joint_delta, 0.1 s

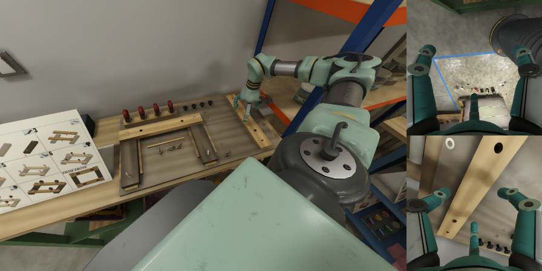R joints 86 88 -103 91 -116 87 92, 352 -595 73, 0 0 -100, 41 91 0, 96, tips 0 -57 147, 48 28 147, -48 28 146. L joints -11 121 12 122 -90 88 -81, 347 395 282, 0 0 -100, 0 -100 0, 142, tips 0 82 147, 71 -41 147, -71 -41 147. Torso joints 435. Base. Head -42 52. Camera 79 -52 603, 45 -41 -79, -68 -74 0

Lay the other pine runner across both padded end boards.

R491496495498506482509501t500499500i500501500m500500500 B500500500
